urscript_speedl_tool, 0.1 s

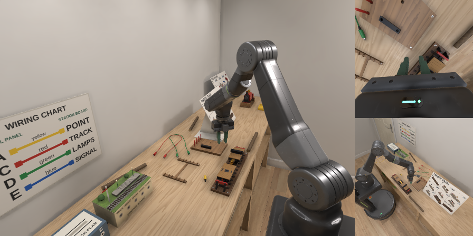R 215 552 987, 0 100 0, 98 0 17, 27. Base. Camera 651, -2 38 93, 100 6 0

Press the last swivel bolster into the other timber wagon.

speedl(in_tool([0.078, -0.048, 0.014, 0.00, 0.00, -0.73]), a=5)
rq_move(192)
set_base([0.000, 0.000, 0.00])
